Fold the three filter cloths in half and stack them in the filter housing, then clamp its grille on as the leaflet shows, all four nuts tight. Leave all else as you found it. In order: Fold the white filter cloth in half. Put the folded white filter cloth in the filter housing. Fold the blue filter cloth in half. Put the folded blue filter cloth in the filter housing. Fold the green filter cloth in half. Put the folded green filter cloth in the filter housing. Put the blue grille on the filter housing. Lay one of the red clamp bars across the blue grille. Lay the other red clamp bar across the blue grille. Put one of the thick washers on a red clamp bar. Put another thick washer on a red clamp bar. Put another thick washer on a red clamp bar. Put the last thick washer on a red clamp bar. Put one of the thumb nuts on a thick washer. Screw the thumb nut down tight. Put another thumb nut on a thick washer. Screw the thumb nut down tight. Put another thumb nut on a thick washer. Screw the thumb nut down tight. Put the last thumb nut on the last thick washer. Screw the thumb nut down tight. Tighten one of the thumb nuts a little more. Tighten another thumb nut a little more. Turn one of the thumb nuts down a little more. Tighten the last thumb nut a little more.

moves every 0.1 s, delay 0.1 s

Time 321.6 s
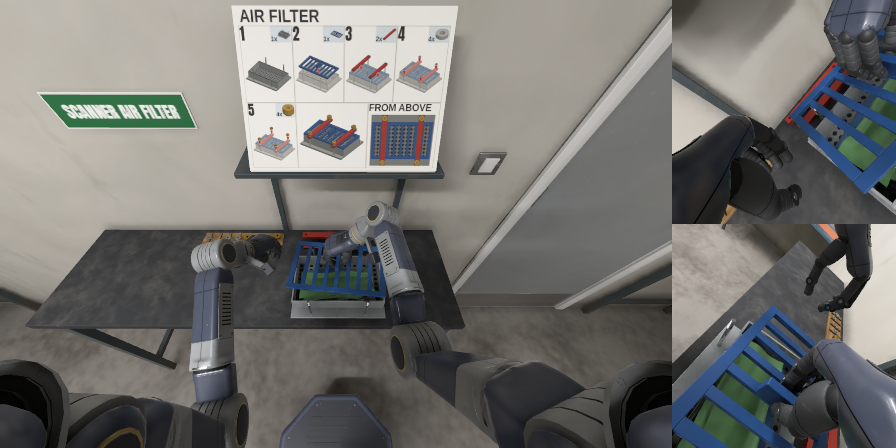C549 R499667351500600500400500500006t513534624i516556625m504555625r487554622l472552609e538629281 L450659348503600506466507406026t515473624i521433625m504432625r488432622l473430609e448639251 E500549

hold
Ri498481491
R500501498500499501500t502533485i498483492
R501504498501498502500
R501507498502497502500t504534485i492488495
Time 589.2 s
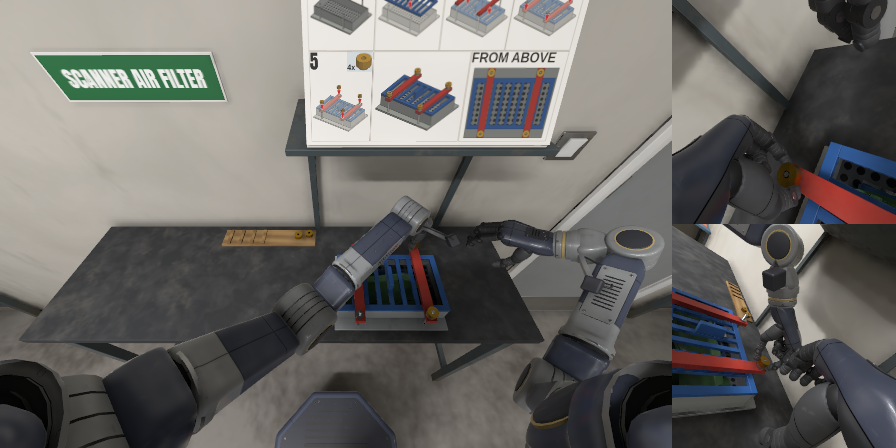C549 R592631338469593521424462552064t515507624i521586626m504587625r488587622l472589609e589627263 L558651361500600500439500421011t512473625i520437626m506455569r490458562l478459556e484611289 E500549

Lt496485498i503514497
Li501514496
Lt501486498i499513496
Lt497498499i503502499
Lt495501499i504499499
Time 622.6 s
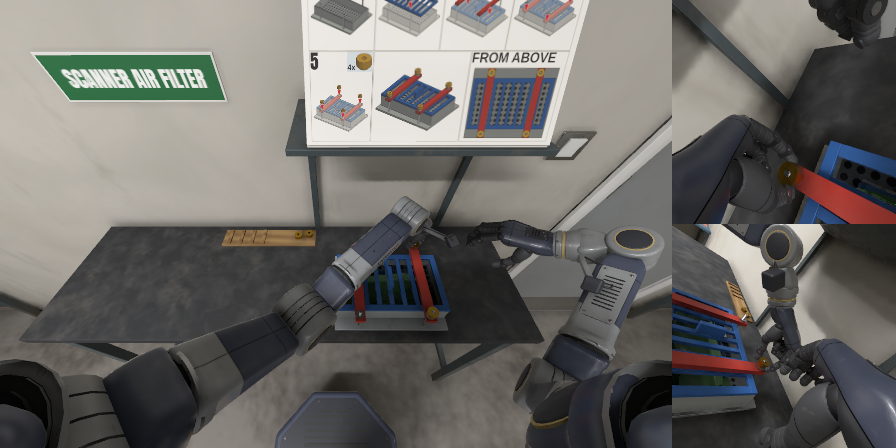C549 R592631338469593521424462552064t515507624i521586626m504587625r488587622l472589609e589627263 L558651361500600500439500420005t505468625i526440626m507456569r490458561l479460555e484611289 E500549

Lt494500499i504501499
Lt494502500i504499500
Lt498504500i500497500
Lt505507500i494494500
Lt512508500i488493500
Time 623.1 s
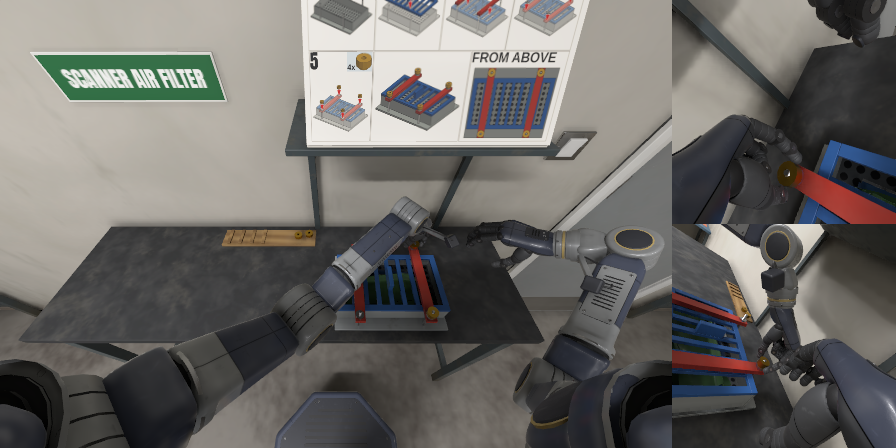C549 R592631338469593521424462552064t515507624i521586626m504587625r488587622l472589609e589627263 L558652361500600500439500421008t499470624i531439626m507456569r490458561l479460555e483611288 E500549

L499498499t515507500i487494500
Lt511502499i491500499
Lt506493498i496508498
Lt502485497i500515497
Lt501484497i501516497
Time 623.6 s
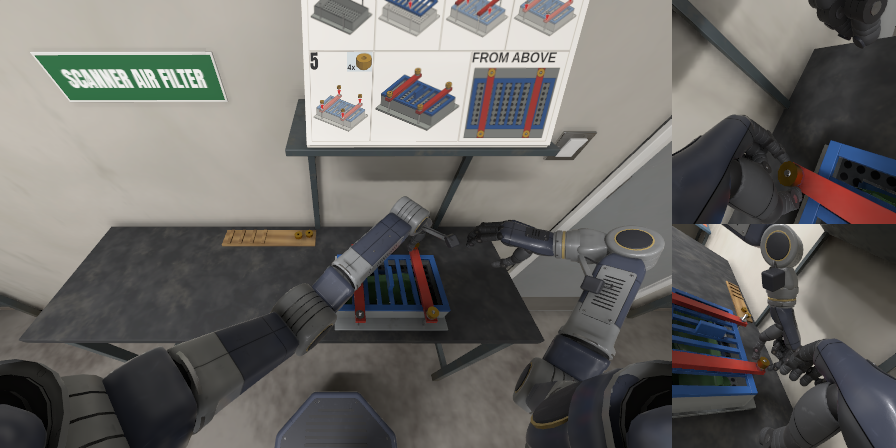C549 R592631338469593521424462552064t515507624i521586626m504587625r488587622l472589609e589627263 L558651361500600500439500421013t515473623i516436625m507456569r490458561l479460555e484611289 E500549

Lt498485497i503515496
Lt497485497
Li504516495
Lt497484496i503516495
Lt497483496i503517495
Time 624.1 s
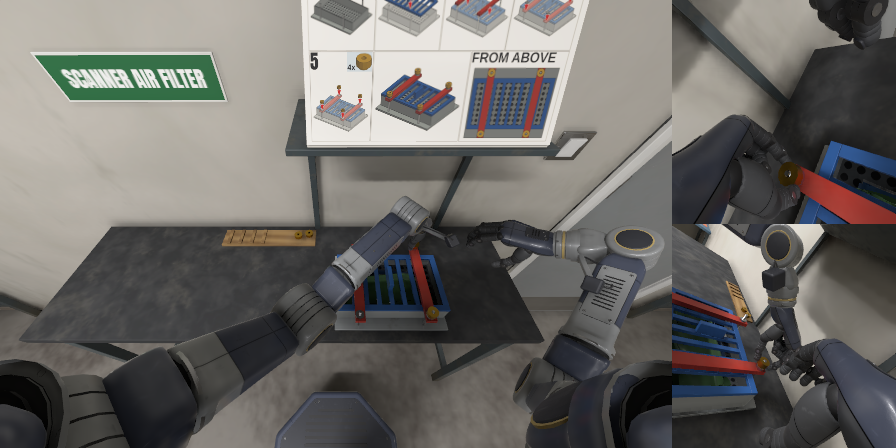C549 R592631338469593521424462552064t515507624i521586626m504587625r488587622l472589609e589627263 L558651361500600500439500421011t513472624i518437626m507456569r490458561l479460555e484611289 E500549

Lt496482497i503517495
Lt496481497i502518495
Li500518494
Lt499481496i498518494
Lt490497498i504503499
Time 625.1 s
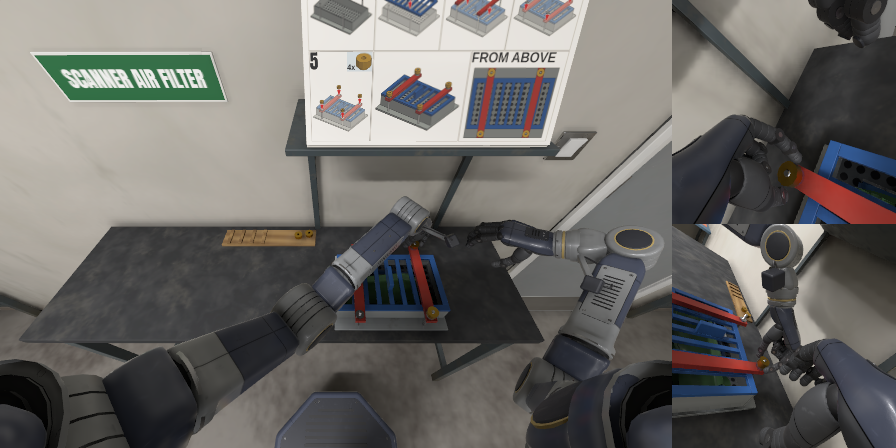C549 R592631338469593521424462553064t515507624i521586626m504587625r488587622l472589609e589627262 L558652361500600500439500421008t499470624i531438626m507456569r490458561l479460555e484611289 E500549

Lt513504500i489497500
Lt507497499i494505499
Lt503488498i499513498
Lt502483496i501517496
Lt498485497i502516496
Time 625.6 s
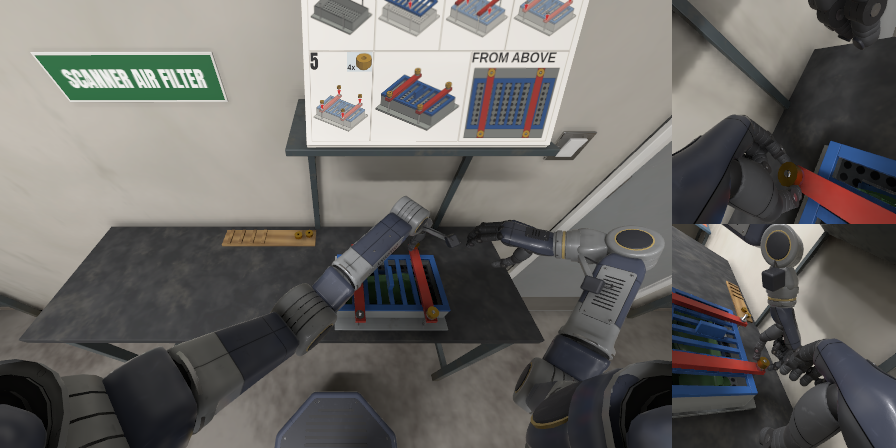C549 R592631338469593521424462552064t515507624i521586626m504587625r488587622l472589609e589627263 L558651361500600500439500421013t515473624i516435626m507456569r490458561l479460555e484611289 E500549

Lt498485496
Li503516495
Lt498484496i504516495
Lt497483496i504517495
Lt497482497i504517495
Lt497482497i502518495
Lt497481497
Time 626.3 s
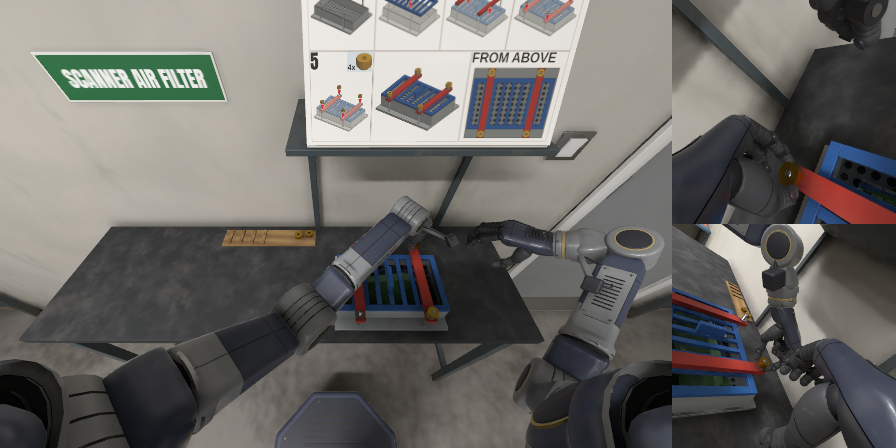C549 R592631338469593521424462552064t515507624i521586626m504587625r488587622l472589609e589627263 L558651361500600500439500420009t511471625i524437626m507456569r490458561l479460555e484611289 E500549

Li498518494
Lt491496498i504504499
Lt489498498i505502499
Lt491499498i504499499
Lt499503500i500496500
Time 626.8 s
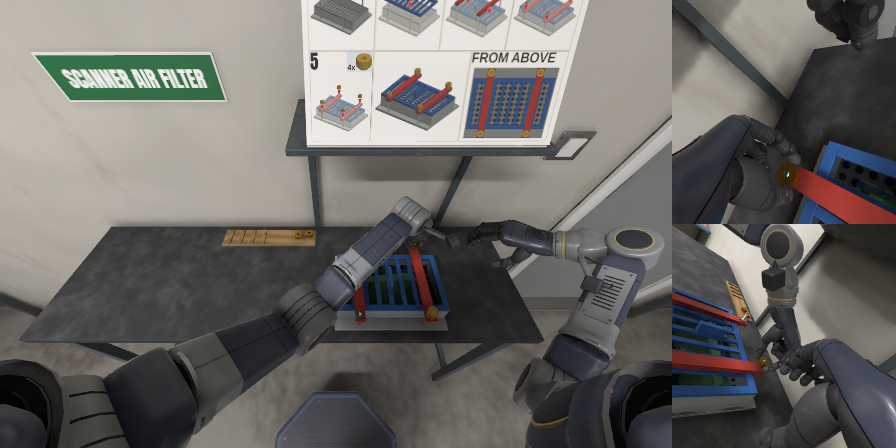C549 R592631338469593521424462552064t515507624i521586626m504587625r488587622l472589609e589627263 L558651361500600500439500420006t500469624i531441626m507456569r490458561l479460555e484611289 E500549

Lt507507500i493493500
L499498499t513508500i487493500
Lt514506500i486495500
Lt509500500i491501500
Lt505491498i497509498
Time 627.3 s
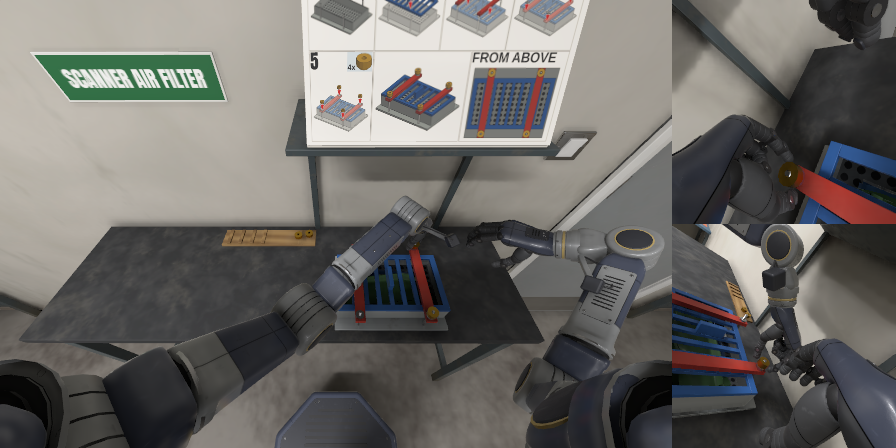C549 R592631338469593521424462552064t515507624i521586626m504587625r488587622l472589609e589627263 L558651361500600500439500421018t513477624i517432626m507456569r490458561l479460555e484611289 E500549

Lt502484497i501516497
Lt498484496i502517496
Li503516496
Lt498485496
Lt498484496i504516495
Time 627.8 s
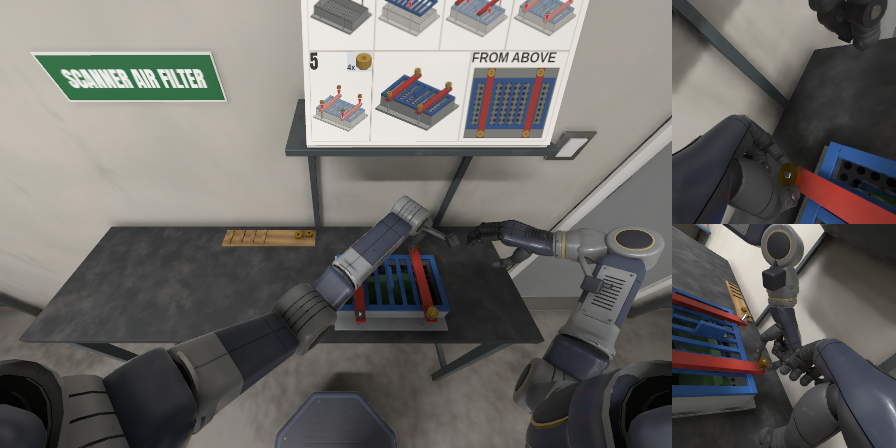C549 R592631338469593521424462552064t515507624i521586626m504587625r488587622l472589609e589627263 L558651361500600500439500421011t513473624i516437626m507456569r490458561l479460555e484611289 E500549

Lt497483497i504516495
Lt497482497i504517495
Lt497482497
Lt498481497i501518495
hold
Lt492495498i504505499
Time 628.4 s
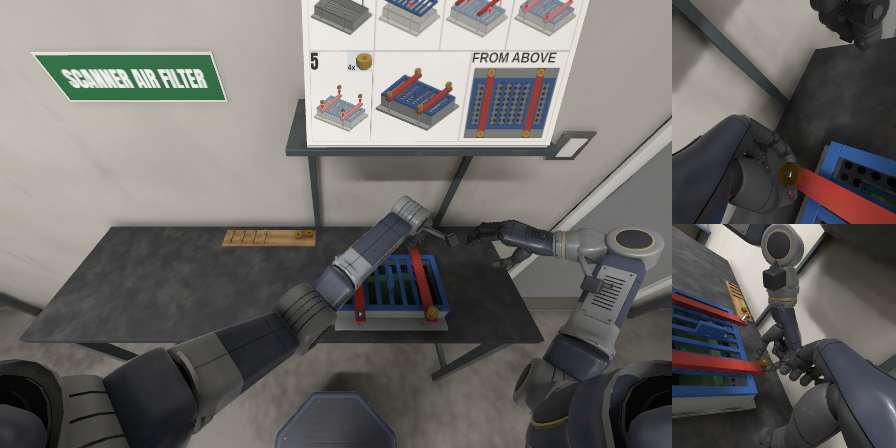C549 R592631338469593521424462552064t515507624i521586626m504587625r488587622l472589609e589627263 L558651361500600500440500420009t509471626i526439627m507456569r490458561l479460555e484611289 E500549

Lt490497498i504502499
Lt490499498i504500499
L498499500t497501499i502497499
L498498499t504506500i496494500
Lt511508500i489492500
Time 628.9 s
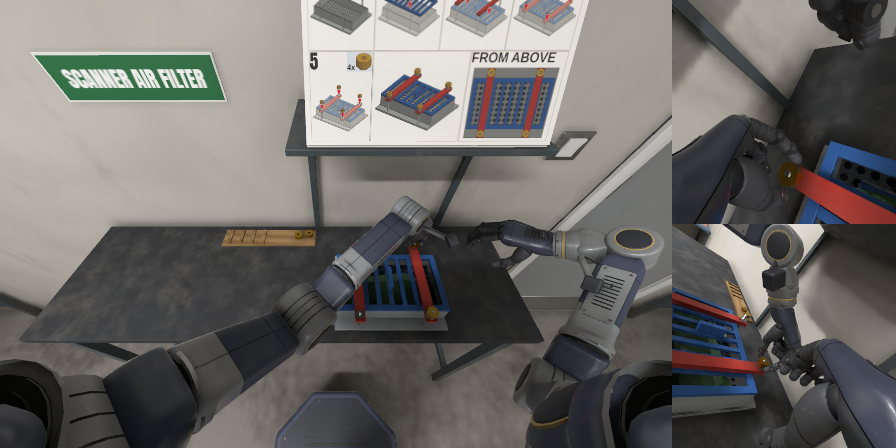C549 R592631338469593521424462552064t515507624i521586626m504587625r488587622l472589609e589627262 L558651361500600500439500421007t499470624i531439625m507456569r490458561l479460555e484611289 E500549

Lt515507500i486494500
Lt511502500i489498500
Lt506494499i495506499
Lt503486498i500514498
Lt502484496i501517496
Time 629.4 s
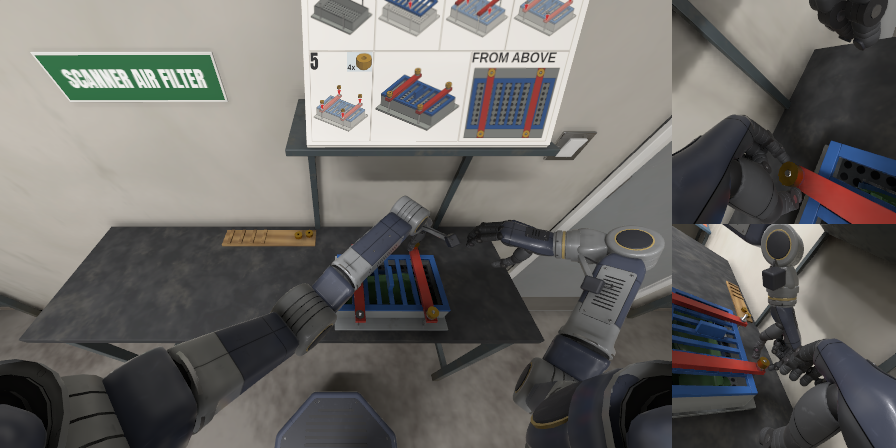C549 R592631338469593521424462552064t515507624i521586626m504587625r488587622l472589609e589627263 L558651361500600500439500421013t514473624i516434625m507456569r490458561l479460555e484611289 E500549

Lt498486497i502516496
Lt498485496i503516495
Lt498485496i504516495
Lt498484496i504517495
Lt497483497i504517495
Lt497483497i503518495
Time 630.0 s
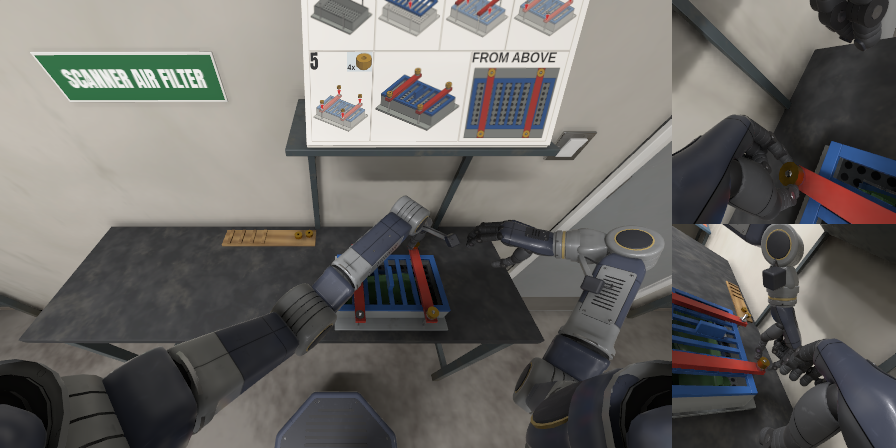C549 R592631338469593521424462552064t515507624i521586626m504587625r488587622l472589609e589627263 L558651361500600500439500420010t512471624i520437626m507456569r490458561l479460555e484611289 E500549

Lt498482497i502518495
Lt499482497i500518495
Lt499481496i498518494
Lt490496498i502504499
Lt490499499i504498500
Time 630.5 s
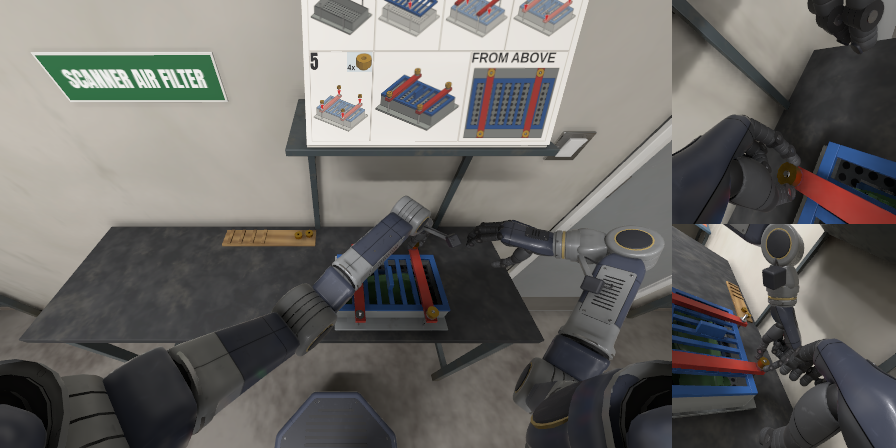C549 R592631338469593521424462552064t515507624i521586626m504587625r488587622l472589609e589627263 L558651361500600500439500421005t506469625i529443626m507456569r490458561l479460555e484611289 E500549

Lt492501499
Lt500504500i499495500
Lt508507500i491493500
Lt514508500i486493500
Lt514506500i487495500
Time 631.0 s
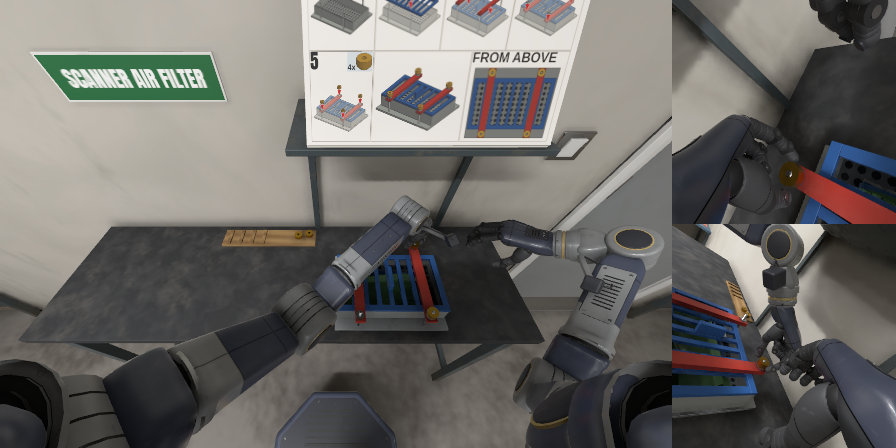C549 R592631338469593521424462552064t515507624i521586626m504587625r488587622l472589609e589627262 L558651361500600500439500421015t507475625i523434626m507456569r490458561l479460555e484611289 E500549

Lt509498499i493502499
Lt504489498i498511498
Lt502483496i501517496
Lt498485497i502517496
Lt498485496
Lt498485496i504516495
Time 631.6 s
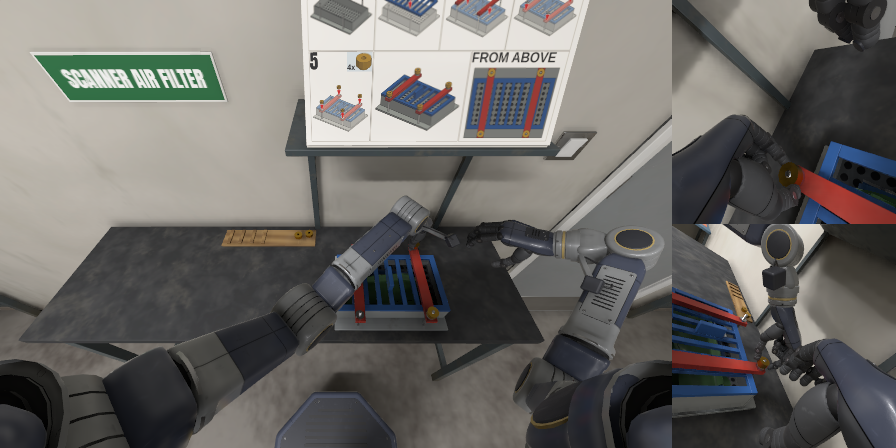C549 R592631338469593521424462552064t515507624i521586626m504587625r488587622l472589609e589627263 L558651361500600500439500421011t514472624i516436626m507456569r490458561l479460555e483611289 E500549

Lt497484496
Lt497484496i504517494
Lt497483497i503517495
Lt498482497i503518495
Lt498482497
Lt499481496i499518494
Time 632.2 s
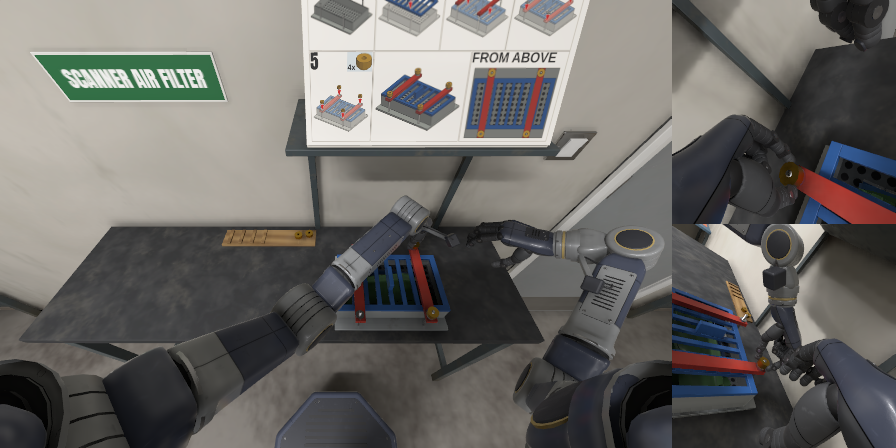C549 R592631338469593521424462552064t515507624i521586626m504587625r488587622l472589609e589627263 L558651361500600500439500420009t510471625i524438627m507456569r490458561l479460555e484611289 E500549

Lt501486498i498515496
Lt497491498i499510497
Lt491497499i502503499
Lt490499498i503499499
Lt496503499i500495500
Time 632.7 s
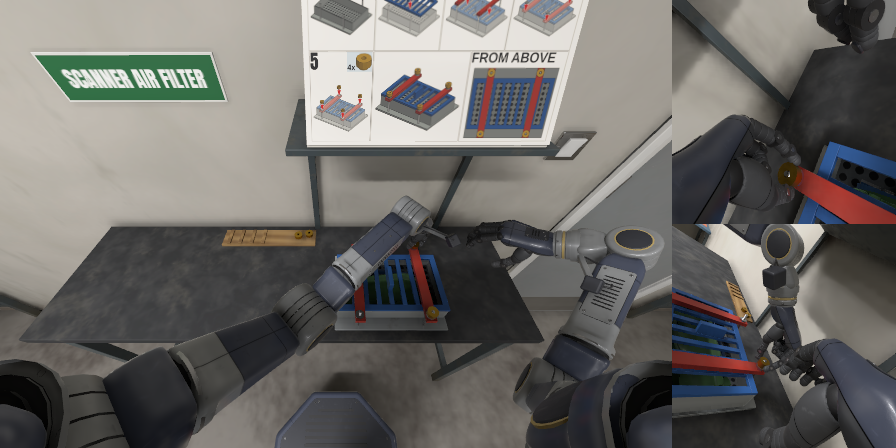C549 R592631338469593521424462552064t515507624i521586626m504587625r488587622l472589609e589627263 L558651361500600500439500421006t502469625i530441626m507456569r490458561l479460555e484611289 E500549

Lt506507499i494492500
Lt513508500i488493500
Lt514506500i486495500
Lt499499500i501500500
Lt502500500i497498500m499501504r500500502l500500502
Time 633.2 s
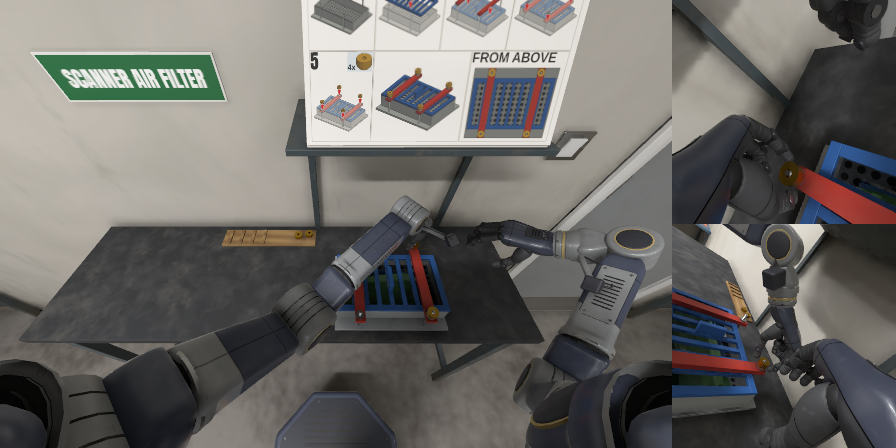C549 R592631338469593521424462552064t515507624i521586626m504587625r488587622l472589609e589627263 L558651361500600500439500421018t512477624i518432626m507456569r490458561l479460555e484611289 E500549

Lt504500500i497498500m499501505l500502503
Li494498499r500500502
L499499499t503503500i497497500m500500502r500500502l501501502
Li499498500
L499500499r500501501
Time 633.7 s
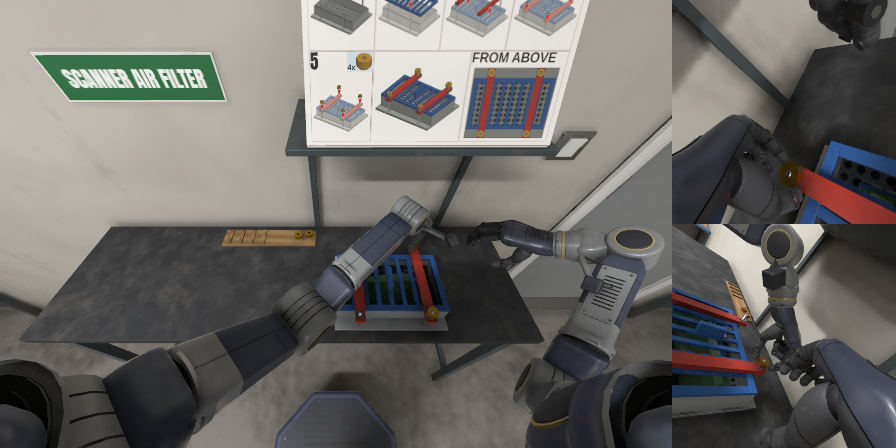C549 R592631338469593521424462552064t515507624i521586626m504587625r488587622l472589609e589627263 L558651361500600500439500421019t515477625i515429626m506457574r490458564l479461559e484611289 E500549

Lr500501501
hold
Lr500501501
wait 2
L499500498
hold
L499500499
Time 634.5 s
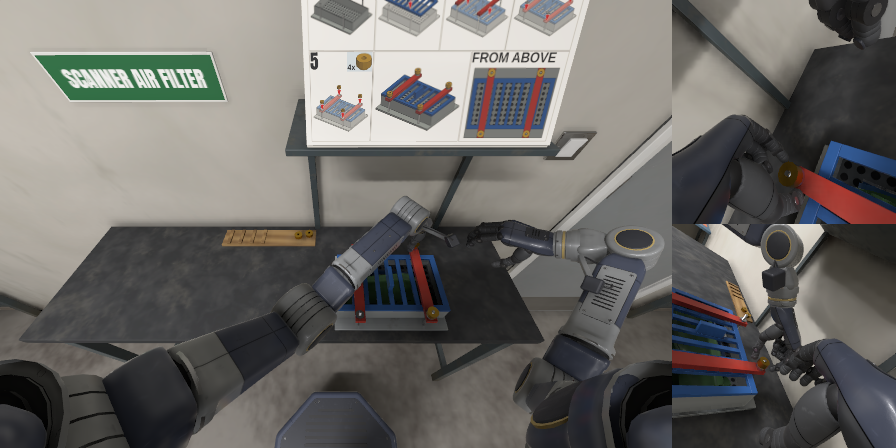C549 R592631338469593521424462552064t515507624i521586626m504587625r488587622l472589609e589627263 L558652361500600500439500421021t515478625i515428626m506457574r490460566l479461559e484611289 E500549

hold
hold
L499500499
hold
L499500498
hold
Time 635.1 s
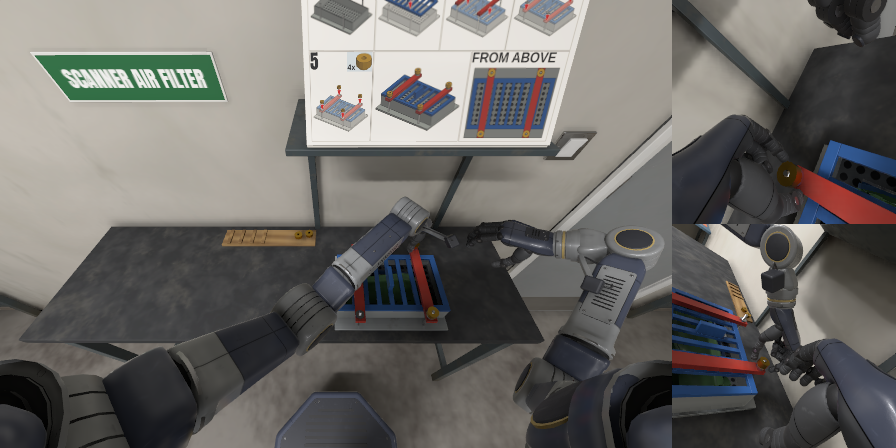C549 R592631338469593521424462552064t515507624i521586626m504587625r488587622l472589609e589627263 L558652361500600500439500421021t515478625i515428626m506457574r490460566l479461559e484611289 E500549

L498500499
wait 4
L499498498
L499497498
L499497499
L499497499
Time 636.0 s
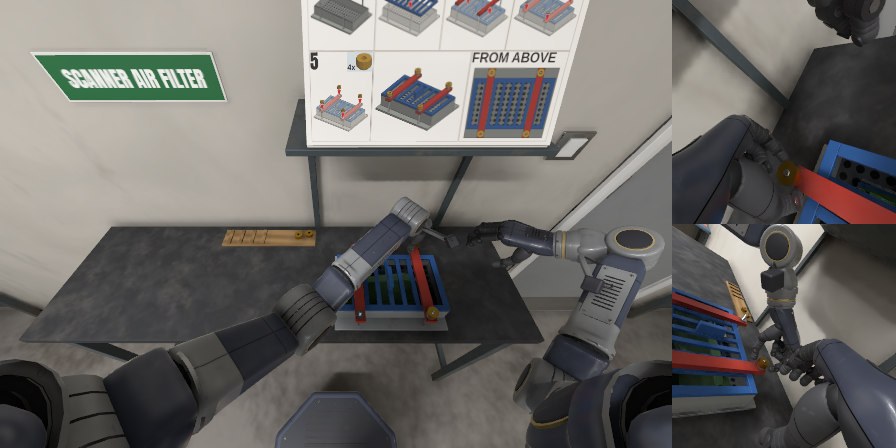C549 R592631338469593521424462552064t515507624i521586626m504587625r488587622l472589609e589627263 L558652361500600500439500421021t515478625i515428626m506457574r490460566l479461559e483611288 E500549

L499497499
hold
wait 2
Lt500494500i500506500
hold
Lt500495500i500507500
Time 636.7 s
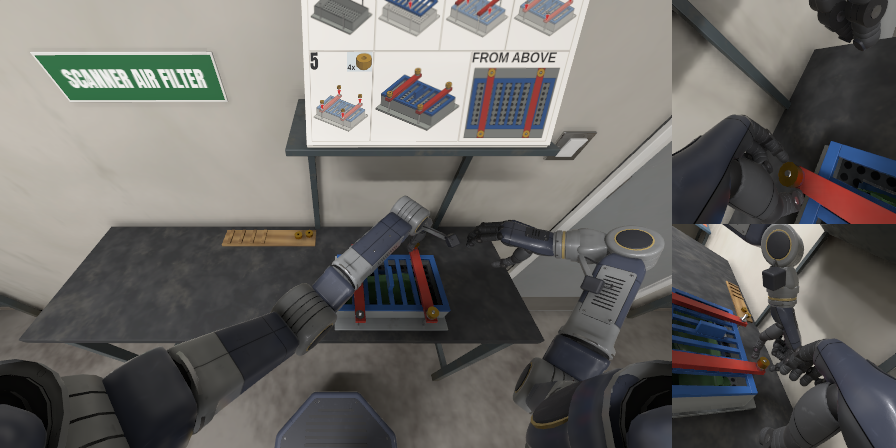C549 R592631338469593521424462552064t515507624i521586626m504587625r488587622l472589609e589627263 L558651361500600500439500421017t515476625i515431626m506457574r490460566l479461559e484611289 E500549

Lt500500499i500507500
Lt500498499i500503499
Lt501493499i501507498m500500499r500500499l500499499
Lt501489498i502510496m500500497r500500497l500500497
Li501510497
Lt501489498i501511497m500500497r500500497l501500497
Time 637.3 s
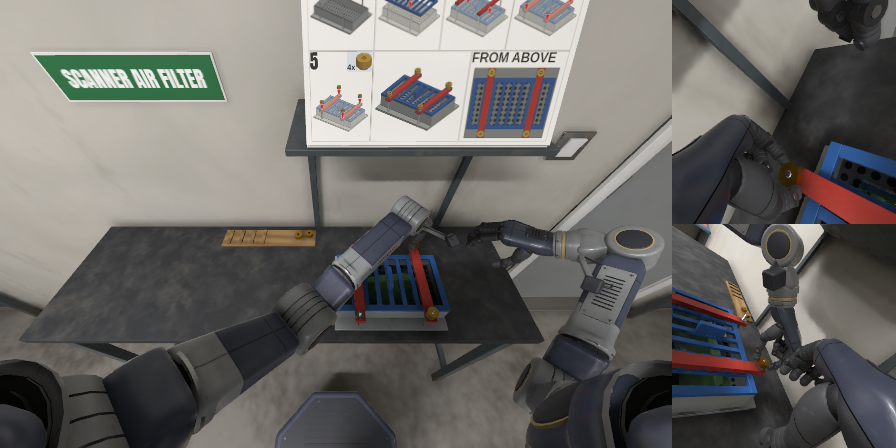C549 R592631338469593521424462552064t515507624i521586626m504587625r488587622l472589609e589627262 L558651361500600500439500421012t515473624i516435626m506456573r490460565l479461558e484611289 E500549

Lm500500497r500500497
Lm500500497l501499498
Lt501489497m500500497r500500497l500499498
Lm500500497l500500498
Lm500500497r500499497l500500498
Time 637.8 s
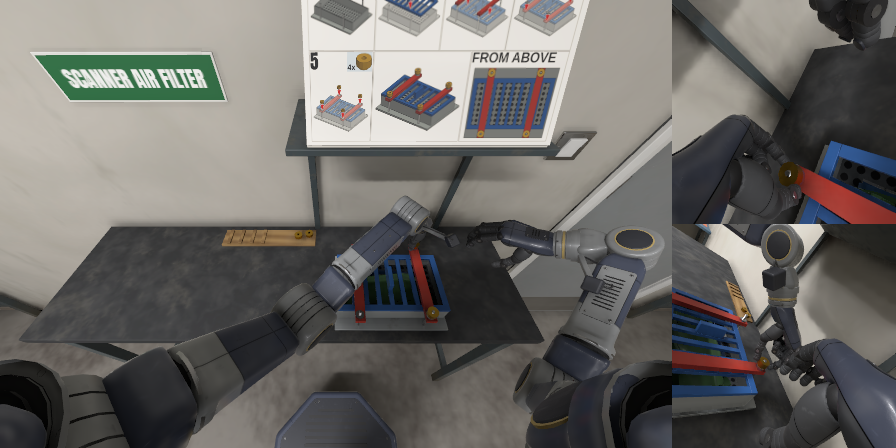C549 R592631338469593521424462552064t515507624i521586626m504587625r488587622l472589609e589627263 L558651361500600500439500421012t515472624i515435626m506456568r490460560l479460554e484611289 E500549

hold
Lm500500497r500499498l500499499
hold
hold
L499498499500504500500m500499499r500499499l500499499
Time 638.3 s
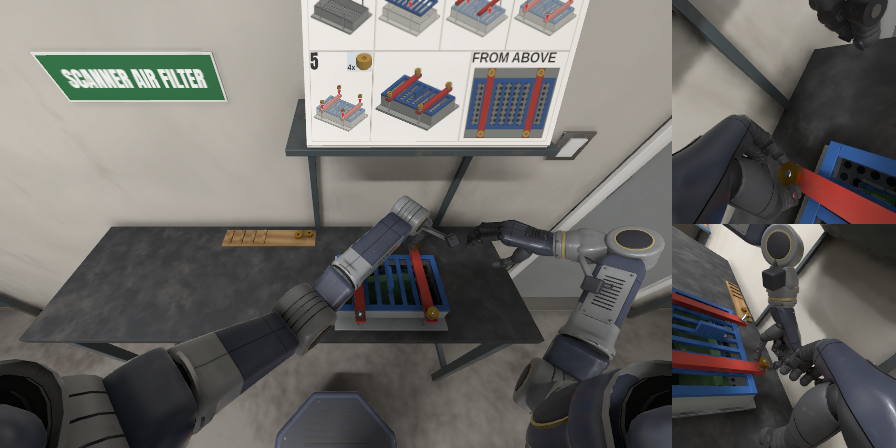C549 R592631338469593521424462552064t515507624i521586626m504587625r488587622l472589609e589627263 L558651361500600500439500421012t515472624i515435626m507456564r490459557l478459552e484611289 E500549

L499498499500510500500
L499499499500514500500
L499499499500515500500i502512497r499499499
L498499499500515499500
L499499499500515499500t498494499i501508498
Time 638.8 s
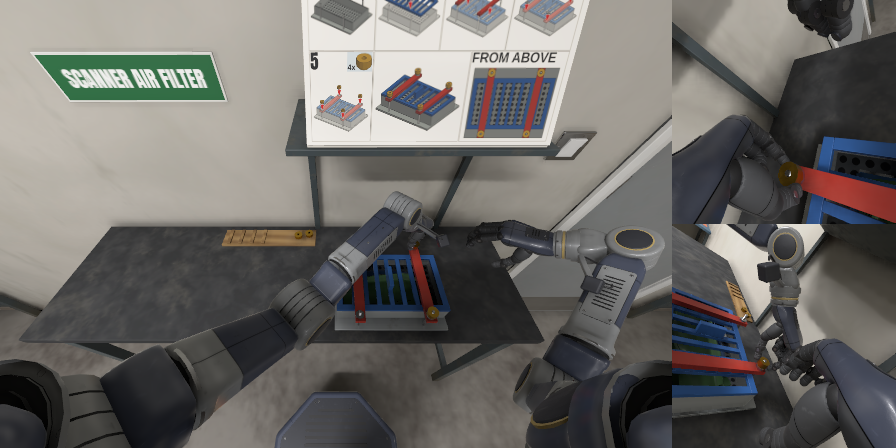C549 R592631338469593521424462552064t515507624i521586626m504587625r488587622l472589609e589627263 L558651361499600500424499435012t517472624i515436626m507455563r490457556l478459551e483610290 E500549

L499499499500515500500t497495499i501507498m500500501r500500501l500500501
L498499499500515500500m500500502r500500502l501500502
L498499498500516500500
L499499498500512500500m500500502l501501501
L499499498500506499500t498493498r500501501
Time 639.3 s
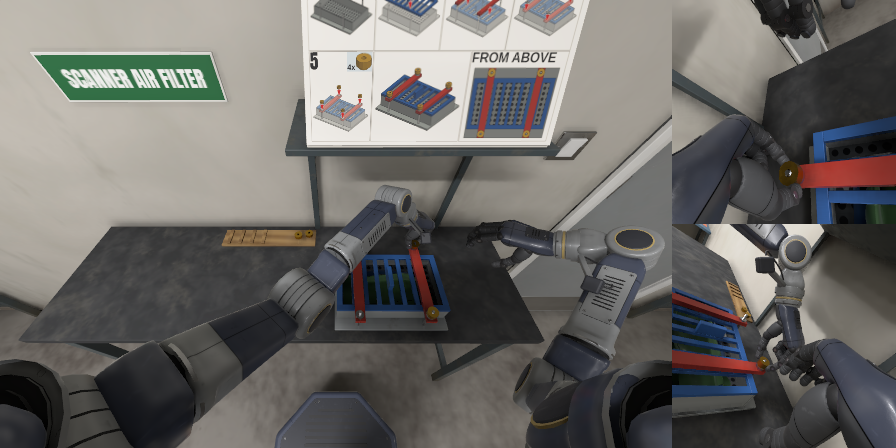C549 R592631338469593521424462552064t515507624i521586626m504587625r488587622l472589609e589627262 L558651361499600500408499460012t516473624i515436625m507455565r490457558l479459553e483605294 E500549

Lt498492498i501509498r500501500
Lt498491498i502510498m500500499r500500499l500499499
Lt498490498i502511497m500500498r500499498
Lt499495499i501506499m500500499r500500499
Lt500500499i500499500m500500501r500501501l500501501
Lt500502500i500498500l500501501
Lt500503500i500497500r500500501
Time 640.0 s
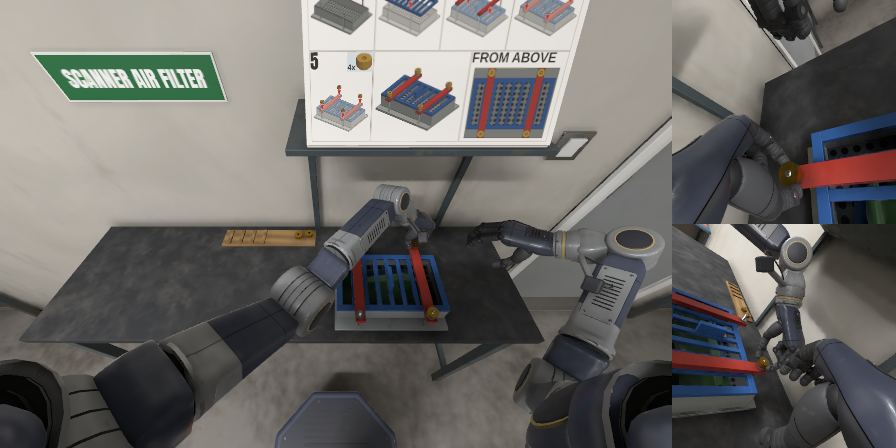C549 R592631338469593521424462552064t515507624i521586626m504587625r488587622l472589609e589627262 L558651361500600500408500462013t516473624i515434626m507456565r490459558l478459552e483605294 E500549

Lt500503500i500497500
Li500497500m500500501
Lt499500500m500500502r500500502l501501502
Lt499500500m500500506l501502503
Lm500501507r500503504l501502503
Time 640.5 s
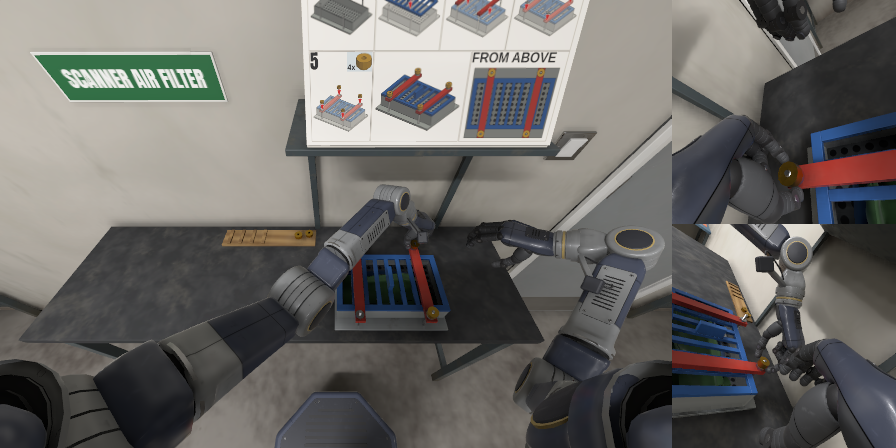C549 R592631338469593521424462552064t515507624i521586626m504587625r488587622l472589609e589627262 L558651361500600500408500462018t516476624i515430626m507456567r490458560l478460554e483605294 E500549

Lr500502504l501501503
Lm499500503l500500502
Lr500500502l500500502
Lr500500502
Lm500500501l500500501
L499499499500493500500r500499501l500499501
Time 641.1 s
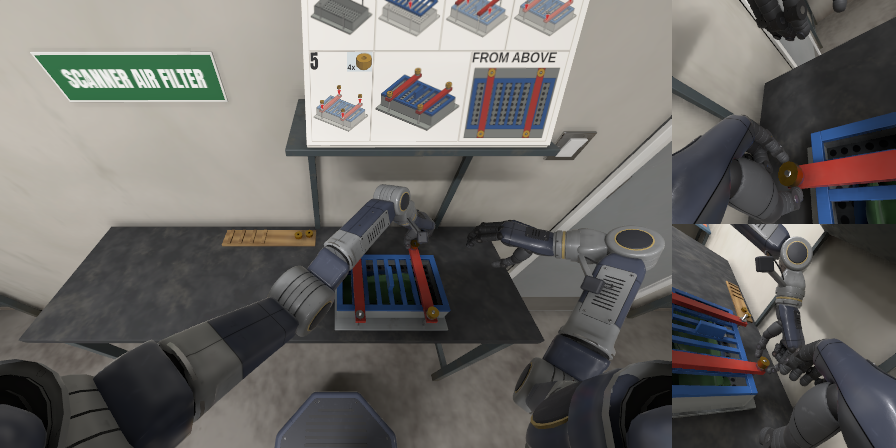C549 R592631338469593521424462552064t515507624i521586626m504587625r488587622l472589609e589627263 L558651361500600500408500462018t515476624i515430626m506456574r490461565l479462558e483605294 E500549

L498499499500481500500r500499501
L498499498500472500500
L499499497500470500500
L500499498501471500500
L500499499501472500500
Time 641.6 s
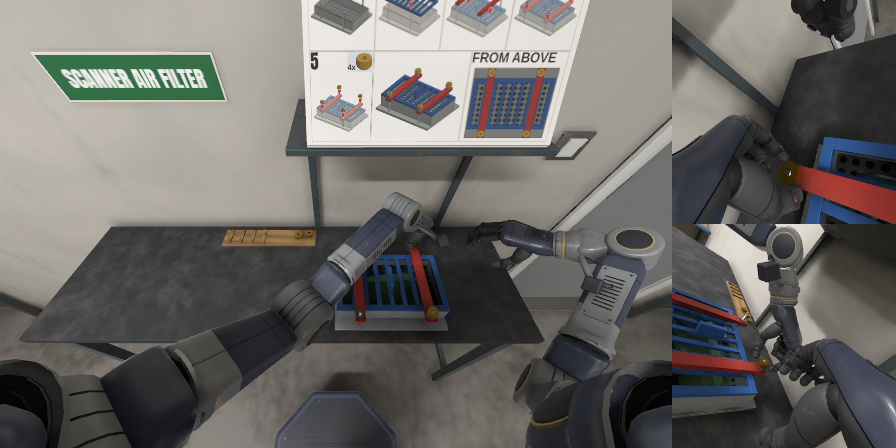C549 R592631338469593521424462552064t515507624i521586626m504587625r488587622l472589609e589627263 L558651361500600500431500428018t515476624i515430626m506456574r490460566l478461559e482611290 E500549

L500499499500472500500
L499499499500470500500
L499499499500469500500
L499499498500473500500
L499498498500485500500
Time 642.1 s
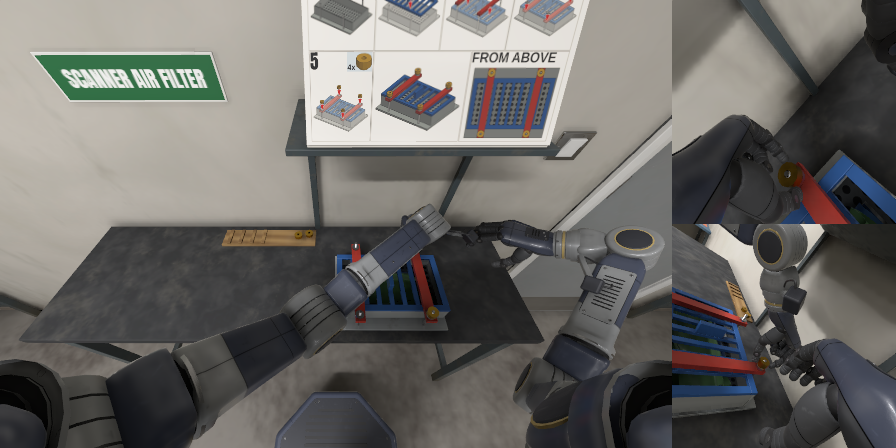C549 R592631338469593521424462552064t515507624i521586626m504587625r488587622l472589609e589627263 L558651361500600500483500402018t515476624i515430626m506456574r490460566l478461559e490607287 E500549

hold
hold
hold
hold
hold
hold
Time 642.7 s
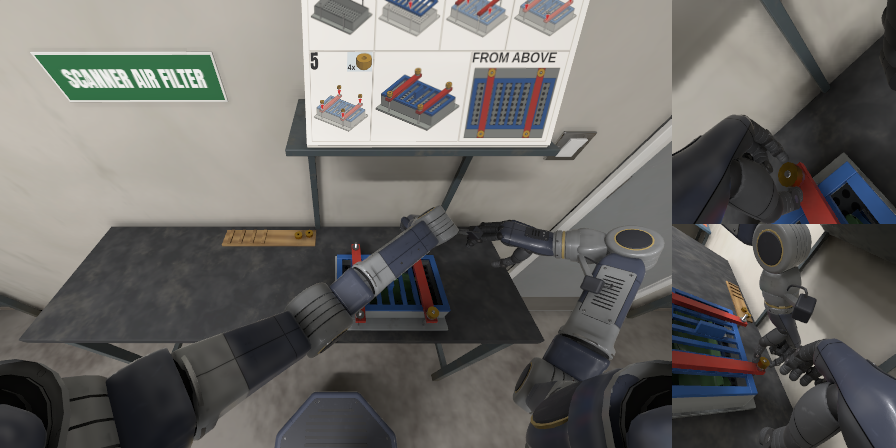C549 R592631338469593521424462552064t515507624i521586626m504587625r488587622l472589609e589627263 L558651361500600500486500401018t515476624i515430626m506456574r490460566l478461559e490607287 E500549

Lt500496500i500507499
hold
Lt500496500i500506500
Lt499500500i500501500
Lt500495499i501505499m500500499r500500499
Lt500490498i501509497m500500497r500500497l501500497
Lt501488497i502512496
Lm500500497r500500497
